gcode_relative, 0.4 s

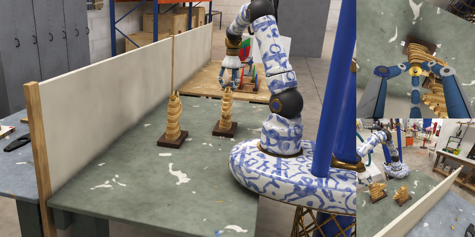R 306 -405 222, 0 1 -100, 19 98 1, 28, tips 0 -21 146, 19 11 147, -20 11 147. Base. Camera 113 1154 627, 26 -90 -35, -96 -28 3

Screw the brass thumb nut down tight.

G91 G1 X0.5 Y-0.2 Z-1.9 A0.0 B0.0 C-7.2 S21.7
M100 (thumb) 0.0 0.8 1.1
M100 (index) -3.5 -1.9 0.1
M100 (middle) 0.2 0.1 -0.6
